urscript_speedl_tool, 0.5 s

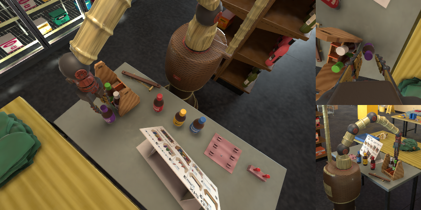R -228 627 299, 1 100 1, -33 1 -94, 46. Base. Camera 812, 6 89 44, 100 -6 0

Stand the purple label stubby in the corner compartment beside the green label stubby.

speedl(in_tool([0.000, 0.000, 0.031, 0.00, -0.01, 0.00]), a=5)
rq_move(244)
set_base([0.000, 0.000, 0.000])
